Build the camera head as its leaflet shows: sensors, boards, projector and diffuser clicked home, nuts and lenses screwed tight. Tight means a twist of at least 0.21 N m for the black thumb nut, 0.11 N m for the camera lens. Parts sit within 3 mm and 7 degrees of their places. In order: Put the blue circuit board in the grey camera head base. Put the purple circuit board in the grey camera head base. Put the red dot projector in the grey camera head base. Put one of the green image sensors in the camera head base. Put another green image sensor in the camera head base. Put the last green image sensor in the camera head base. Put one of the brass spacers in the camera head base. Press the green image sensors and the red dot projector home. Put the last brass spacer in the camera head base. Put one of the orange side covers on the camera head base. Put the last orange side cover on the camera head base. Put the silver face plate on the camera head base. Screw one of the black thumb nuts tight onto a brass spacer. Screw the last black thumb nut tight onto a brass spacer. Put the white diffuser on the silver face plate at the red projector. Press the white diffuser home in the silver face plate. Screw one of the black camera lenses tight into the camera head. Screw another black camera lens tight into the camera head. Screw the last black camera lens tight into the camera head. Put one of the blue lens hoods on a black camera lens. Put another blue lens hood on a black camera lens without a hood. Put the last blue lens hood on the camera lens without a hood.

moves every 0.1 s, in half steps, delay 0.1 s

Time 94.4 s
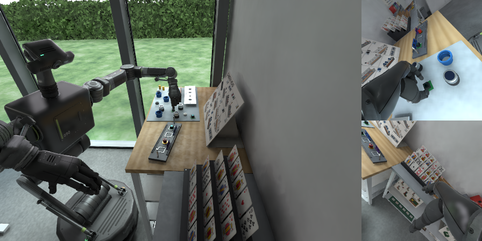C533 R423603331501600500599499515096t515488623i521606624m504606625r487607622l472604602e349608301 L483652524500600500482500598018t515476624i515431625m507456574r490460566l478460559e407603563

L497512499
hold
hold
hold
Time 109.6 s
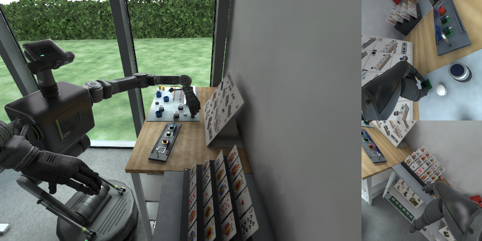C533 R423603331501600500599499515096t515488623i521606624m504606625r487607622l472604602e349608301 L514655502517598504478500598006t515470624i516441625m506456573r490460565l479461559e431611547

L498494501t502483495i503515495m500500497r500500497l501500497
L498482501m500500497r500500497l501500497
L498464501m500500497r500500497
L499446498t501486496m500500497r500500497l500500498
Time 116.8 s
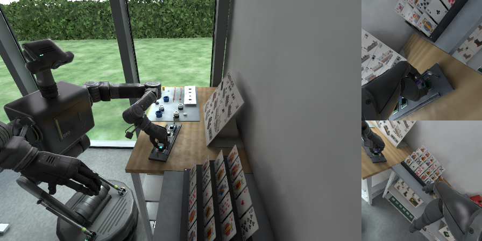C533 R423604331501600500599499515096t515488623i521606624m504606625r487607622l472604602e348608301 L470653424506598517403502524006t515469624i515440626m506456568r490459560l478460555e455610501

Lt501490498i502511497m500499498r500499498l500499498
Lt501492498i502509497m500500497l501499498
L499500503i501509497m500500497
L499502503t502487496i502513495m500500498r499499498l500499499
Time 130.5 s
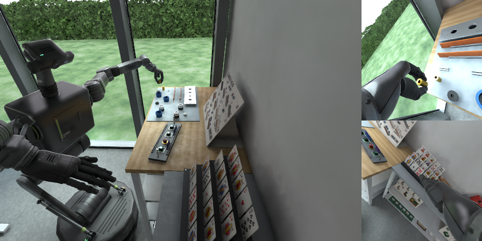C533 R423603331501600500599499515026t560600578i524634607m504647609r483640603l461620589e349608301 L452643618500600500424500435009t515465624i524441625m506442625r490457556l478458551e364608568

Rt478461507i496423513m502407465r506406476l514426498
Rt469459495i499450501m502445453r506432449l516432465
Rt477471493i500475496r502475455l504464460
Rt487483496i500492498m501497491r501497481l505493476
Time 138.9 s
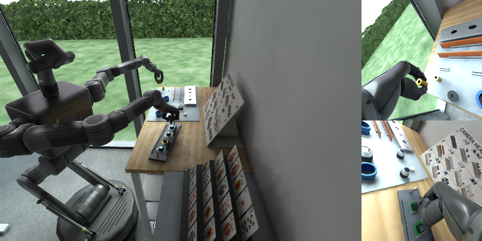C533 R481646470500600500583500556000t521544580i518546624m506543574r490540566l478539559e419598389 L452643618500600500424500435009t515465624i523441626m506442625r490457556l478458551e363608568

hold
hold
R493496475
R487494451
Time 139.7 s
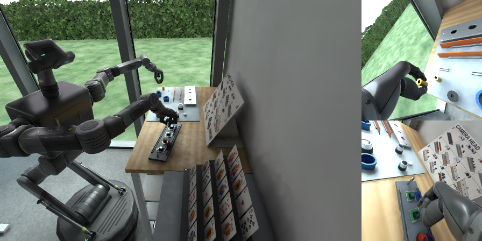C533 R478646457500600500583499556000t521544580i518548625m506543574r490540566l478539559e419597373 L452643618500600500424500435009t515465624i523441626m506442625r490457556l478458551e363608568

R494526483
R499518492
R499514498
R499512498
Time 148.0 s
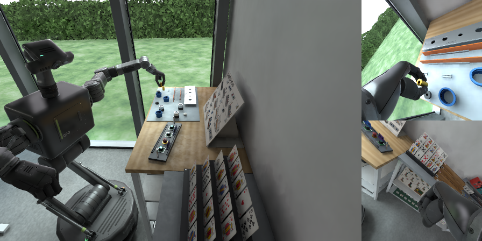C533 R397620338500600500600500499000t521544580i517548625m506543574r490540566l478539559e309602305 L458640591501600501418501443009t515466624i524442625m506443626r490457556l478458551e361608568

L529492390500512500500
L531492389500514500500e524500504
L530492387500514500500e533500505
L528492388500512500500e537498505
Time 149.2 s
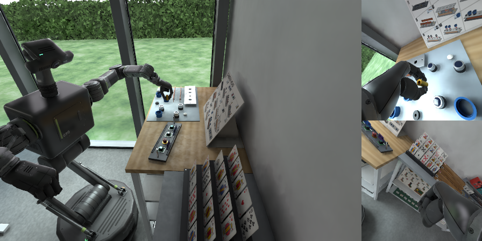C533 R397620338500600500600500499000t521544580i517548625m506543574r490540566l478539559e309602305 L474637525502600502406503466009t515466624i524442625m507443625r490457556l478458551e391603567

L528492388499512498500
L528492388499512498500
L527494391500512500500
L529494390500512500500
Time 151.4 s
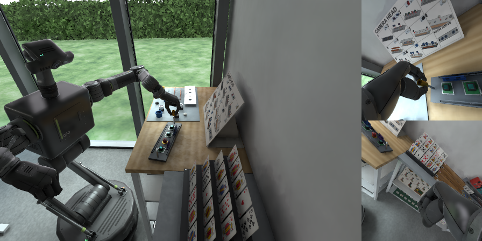C533 R398620338500600501600500499000t521544580i517548625m506543574r490540566l478539559e309602305 L485639483504600501402504481009t516466624i524442625m506443625r490457556l478458551e427601550

L498502501
L500504500499500503500
L501506502
L500506500
L498508501
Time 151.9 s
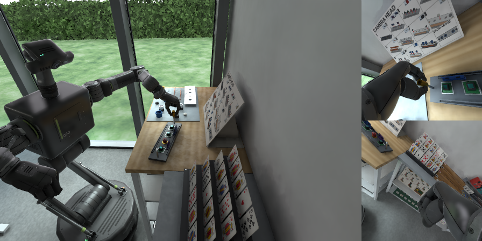C533 R398620338500600501600500499000t521544580i517548625m506543574r490540566l478539559e309602305 L485640483503600501402503481009t516466624i524442625m506443625r490457556l478458551e427601550

L498506501
L500506500
L500506500
L500506500
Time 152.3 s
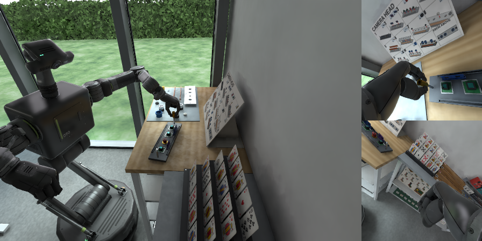C533 R398620338500600501600500499000t521544580i517548625m506543574r490540566l478539559e309602305 L485642483503600501402503481009t516466624i524442625m506443625r490457556l478458551e427602550

hold
hold
hold
L498518501t502480493m500505498
L498538501
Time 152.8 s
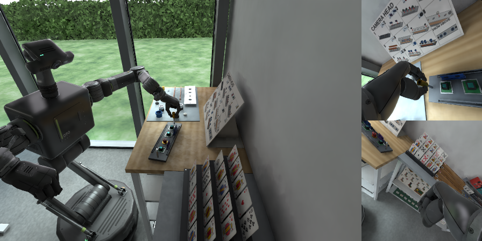C533 R398620338500600501600500499000t521544580i517548625m506543574r490540566l478539559e309602305 L485642483503600501402503481009t516466624i524442625m506443625r490457556l478458551e427602550

L498550501
L500552500
L500538500
L500524500
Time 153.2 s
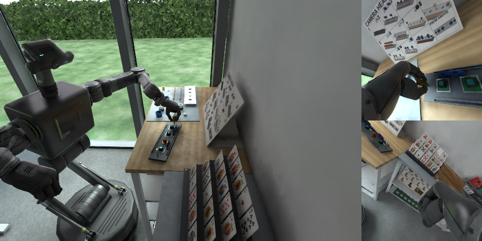C533 R398620338500600501600500499000t521544580i517548625m506543574r490540566l478539559e309602305 L485652483502600501402503481008t515465624i524442625m506443625r490457556l478458551e427605551

hold
hold
hold
hold
hold
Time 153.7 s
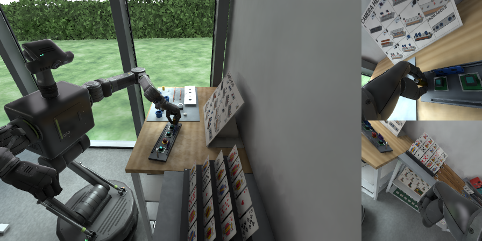C533 R398620338500600501600500499000t521544580i517548625m506543574r490540566l478539559e309602305 L485654483503600501402503481008t515465624i524442625m506443625r490457556l478458551e427605551

Lt502490497i498507497m500503499
Lt500501500i500501500m500501500
Li500499500m500499500
Lt500501500i500499500m500498500
Lt500501500i500498500m500497500
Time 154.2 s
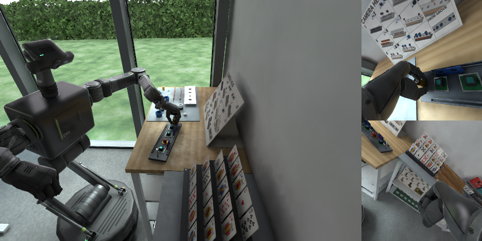C533 R398620338500600501600500499000t521544580i517548625m506543574r490540566l478539559e309602305 L485654483503600501402503481012t515468624i524440626m506442626r490457556l478458551e427605551

Lt500502500i500498500m500497500
Lt500508500i500491500m500490500r500502504l500501503
Lt500509500i500490500m500489500r500501504
Li500493500r500502507l501502506
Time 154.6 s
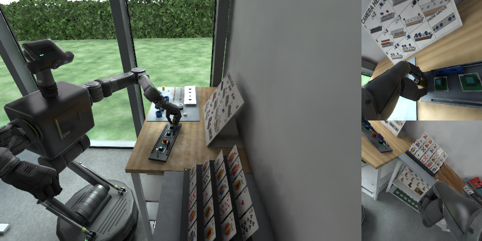C533 R398620338500600501600500499000t521544580i517548625m506543574r490540566l478539559e309602305 L485654483503600501402503481024t515473624i524434626m506434626r490458558l478459552e427605551

Ll501501503
Lr500500503
Lr500500502l500500502
Lr500500502
Lr500500502
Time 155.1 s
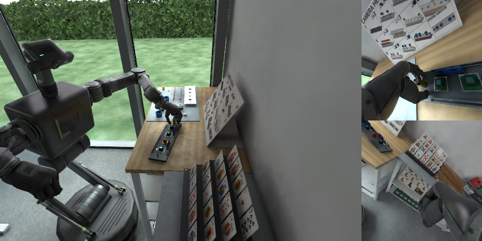C533 R398620338500600501600500499000t521544580i517548625m506543574r490540566l478539559e309602305 L485654483503600501402503481034t515478624i524429626m506428626r490459564l478461558e427605551

L498484501r500500502l500500502
L498460501
L500440500
L499432503
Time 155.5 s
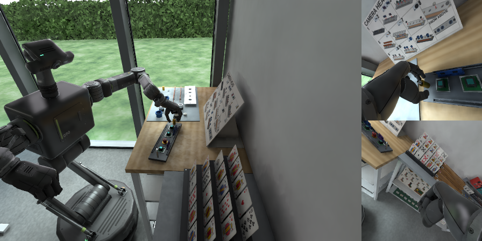C533 R398620338500600501600500499000t521544580i517548625m506543574r490540566l478539559e309602305 L485648483503600501402503481034t515478624i524429626m506428626r490459566l478461559e427604551

L497436517500502500500l501500500
L490444542
L483460574500504500500
L479478599500506500500
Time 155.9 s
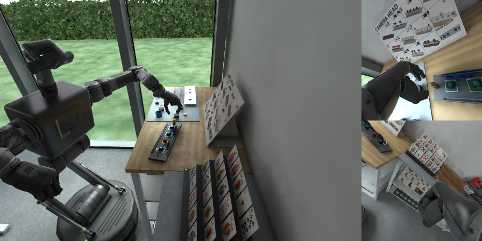C533 R398620338500600501600500499000t521544580i517548625m506543574r490540566l478539559e309602305 L483637490503600501402503483034t515478624i524429626m506428626r490459566l479461559e420602555

L477496614499506503500
L476504616499506503500
L477504614500508500500e389512542
L477504614500508500500e392512529
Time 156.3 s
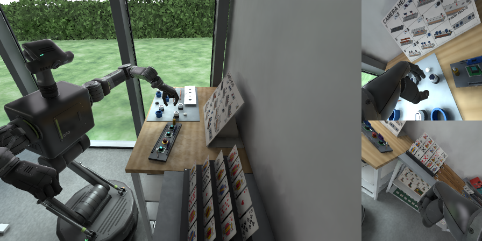C533 R397620338500600501600500499000t521544580i517548625m506543574r490540566l478539559e309602305 L479637513502600501401502487034t515478624i524429626m506428626r490459566l479461559e398603566

L477506614500506500500e399510520
L476506616501506502500e409508513
L477506614501506502500e422512507
L479502613500506500500
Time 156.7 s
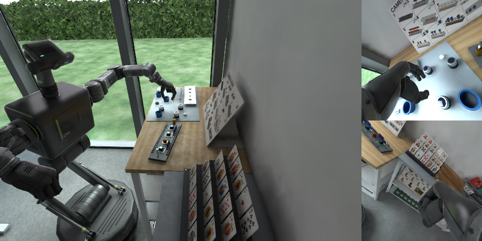C533 R397619338500600501600500499000t521544580i517548625m506543574r490540566l478539559e309602305 L474638537502600500400502492034t515478624i524429626m506428626r490459566l479461559e380605569

L477506614500506500500
L478506616500506500500
L477504614500508500500e459512497
L477504614501508502500e474514496
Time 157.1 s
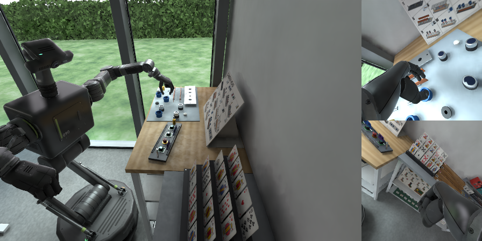C533 R397620338500600501600500499000t521544580i517548625m506543574r490540566l478539559e309602305 L470639560502600500400502497034t515478624i524429626m506428626r490459566l479461559e369606569

L479506613501506502500e486514498
L480506615501506502500
L477504614500506500500
L476506612503508501500
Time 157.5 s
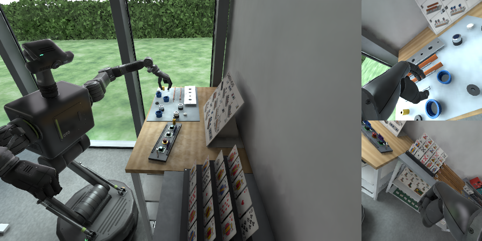C533 R397620338500600500600500499000t521544580i517548625m506543574r490540566l478539559e309602305 L465641583501600499400501501034t515478624i524429626m506428626r490459566l479461559e367608568

L479504613503506501500
L479504613503506501500
L481508603501506502500
L483514587501506502500
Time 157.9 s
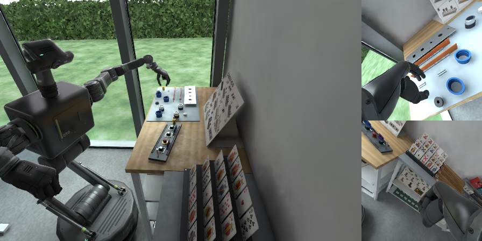C533 R397620338500600500600500499000t521544580i517548625m506543574r490540566l478539559e309602305 L461642606500600499400500506034t515478624i524429626m506428626r490459566l479461559e374608569

L489514558
L495508528
hold
L501496497502500499500
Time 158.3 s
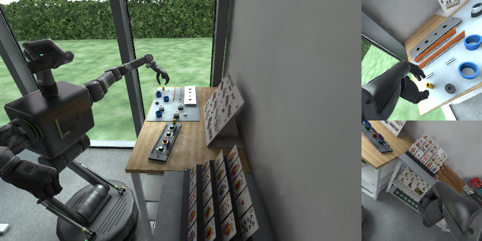C533 R397620338500600500600500499000t521544580i517548625m506543574r490540566l478539559e309602305 L460644614500600499400500507034t515478624i524429626m506428626r490459566l479461559e379607569

hold
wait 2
L501498497
hold
hold
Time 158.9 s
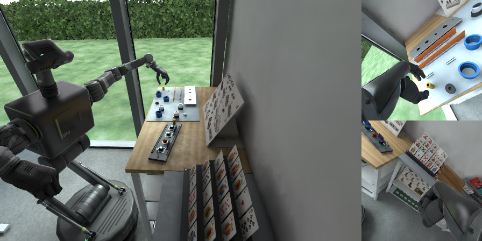C533 R397620338500600500600500499000t521544580i517548625m506543574r490540566l478539559e309602305 L459644614500600500400500507034t515478624i524429626m506428626r490459566l479461559e378608569

hold
hold
L503496497
L505496496
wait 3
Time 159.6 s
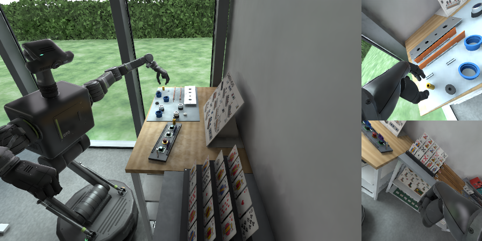C533 R397620338500600500600500499000t521544580i517548625m506543574r490540566l478539559e309602305 L460644613500600500400500507034t515478624i524429626m506428626r490459566l479461559e378607569

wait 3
L500518496
L499538494
L500544496
L501538497
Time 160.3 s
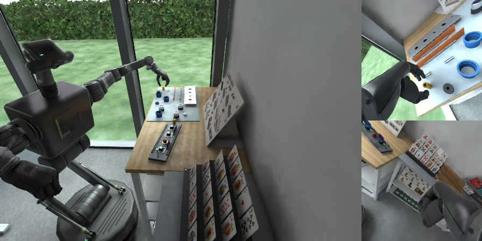C533 R397620338500600500600500499000t521544580i517548625m506543574r490540566l478539559e309602305 L460650613500600500400500507034t515478624i524429626m506428626r490459566l479461559e377609569

L501532497
L501524497
L501512497
hold
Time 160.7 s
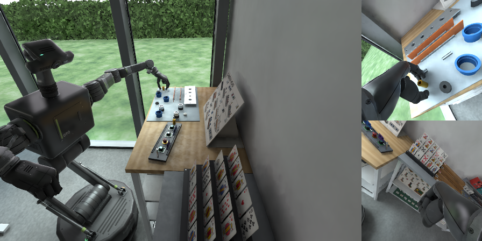C533 R397620338500600500600500499000t521544580i517548625m506543574r490540566l478539559e309602305 L460656613500600500400500507034t515478624i524429626m506428626r490459566l479461559e377610569

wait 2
L501498497t500495500i500506500m500506500
hold
Lt500495500i500506500m500506500
Lt500495500i500506500m500506500
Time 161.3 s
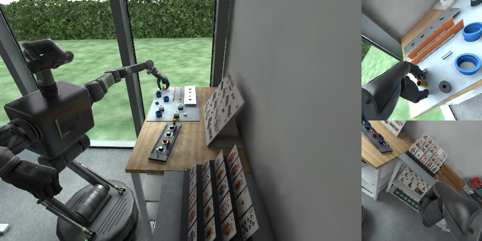C533 R397620338500600500600500499000t521544580i517548625m506543574r490540566l478539559e309602305 L460656613500600500400500507025t515474624i524434626m506434626r490459566l479461559e377610569

Lt500496500i500506500m500506500
Lt500496500i500506500m501506500
Lt500495500i500506500m501506500
Lt500495500i500507500m500506500
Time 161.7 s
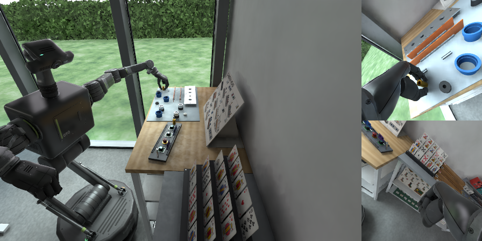C533 R397620338500600500600500499000t521544580i517548625m506543574r490540566l478539559e309602305 L460656613500600500400500507013t515469625i524441626m506441626r490459566l479461559e377610569

Lt501495499i499503499m499503499
L501496497t501487495i498505497m499506496r500500497l500500498
L502484499t502479492i497508496m499509494
L502464499t502478492i498510496m500510495r500500497l501500497
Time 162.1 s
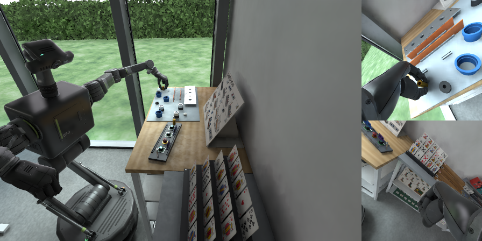C533 R397620338500600500600500499000t521544580i517548625m506543574r490540566l478539559e309602305 L460655613500600500400500507010t515467624i524443626m506442626r490459565l479461558e377610569

L501446497i498511496m500511495r500500497e507496501
L500436496r500500497l501500498e510492502
L501444497r500500497l500500498
L501470497r500500497l500500498
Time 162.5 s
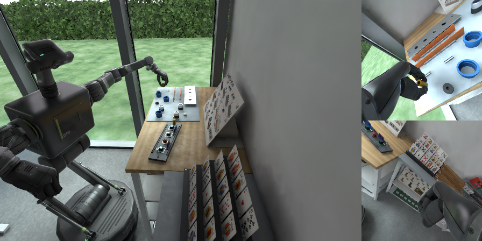C533 R397620338500600500600500499000t521544580i517548625m506543574r490540566l478539559e309602305 L460645613501600500400501507009t515466624i524444625m506442626r490460561l479461555e378608569

hold
Lr500499497l500499498
hold
L503496492
L503494459500504500500r499499498l500499499
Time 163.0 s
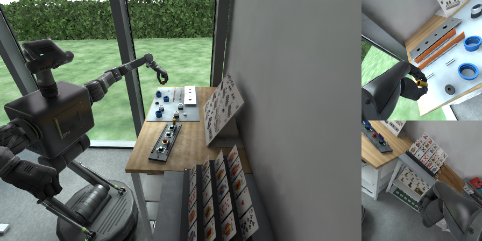C533 R397620338500600500600500499000t521544580i517548625m506543574r490540566l478539559e309602305 L460643613500600500400500507009t515467624i524444625m506442626r490459558l479460552e378608569

L505492423500506500500
L505490395500508500500
L505488381500508500500
L505488377500510500500
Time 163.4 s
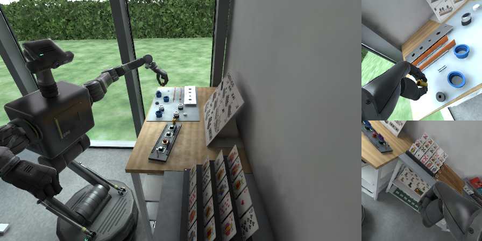C533 R397620338500600500600500499000t521544580i517548625m506543574r490540566l478539559e309602305 L460642597500600500401500511009t515467624i524444625m506442626r490458556l478459552e368609568

L505488377500510500500
L507488376500510500500e479504497
L506488374500508500500e486504498
L508490378497508499500e493502499
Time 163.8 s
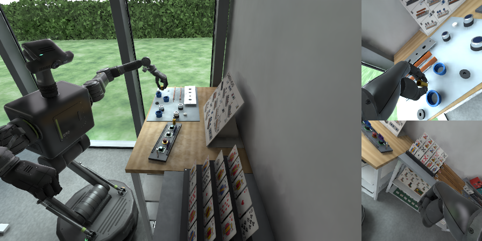C533 R397620338500600500600500499000t521544580i517548625m506543574r490540566l478539559e309602305 L461640573500600501402500518009t515467624i524444625m506442626r490458556l478459551e363610568

L508490378497510499500e503494501
R501502497500500500500 L506490379498510501500e514494502
L507488376500510500500e521492503
L506492379500510500500e530492504
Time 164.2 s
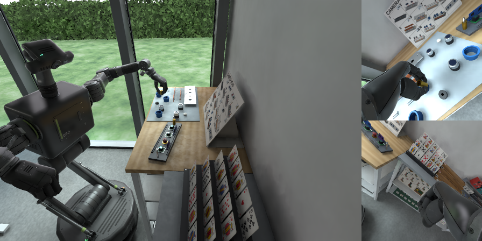C533 R397620338500600500600500499000t521544580i517548625m506543574r490540566l478539559e309602305 L462638548501600501403501524009t515467624i524444625m506442626r490458556l478459551e365608568

L507494376500510500500e537488505
L507494376498508501500e553490505
L507496376498508501500e561488503
L506494379499510498500e569490502
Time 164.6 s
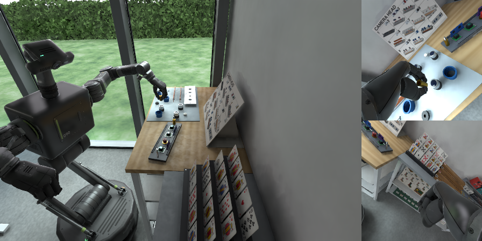C533 R397620338500600500600500499000t521544580i517548625m506543574r490540566l478539559e309602305 L463637524501600501405501530009t515467624i524444625m506442626r490458556l478459551e375606569

L505500377500510500500e585488494
L508492378499510498500e596484489
L505500377500510500500e606488482
L506494379499510498500
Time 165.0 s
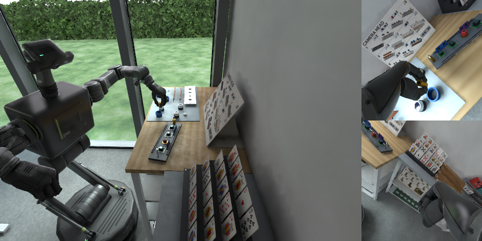C533 R397620338500600500600500499000t521544580i517548625m506543574r490540566l478539559e309602305 L463637499501600501407501536009t515466624i524444625m506442626r490458556l478459551e393603567

L504498379500508500500
L506496379498508501500
L507496376499510498500
L506496379499510498500t501480492r500499500l500499499
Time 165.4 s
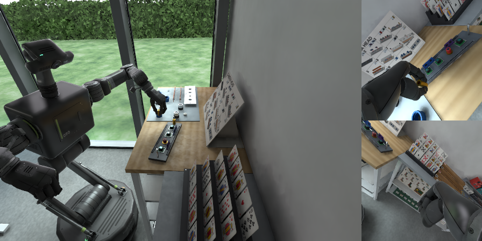C533 R397620338500600500600500499000t521544580i517548625m506543574r490540566l478539559e309602305 L464636475501600500409501542008t515466624i524444625m506442626r490458556l478459551e417601557

L505496377500510500500e614482413
L504496379500508500500e604478404
L504496379499508498500
L504496379499510498500
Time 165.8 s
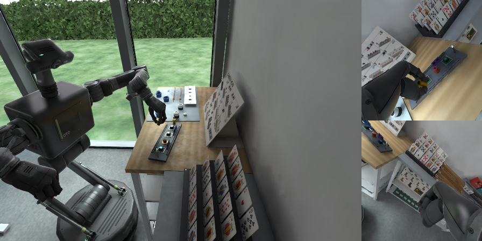C533 R398620338500600500600500499000t521544580i517548625m506543574r490540566l478539559e309602305 L465636450502600500412501548008t515466624i524444625m506442626r490457556l478458551e439597538

L504496378499510498500
L504496378499510498500
L503498382500508500500e551488389
L504508402498508501500
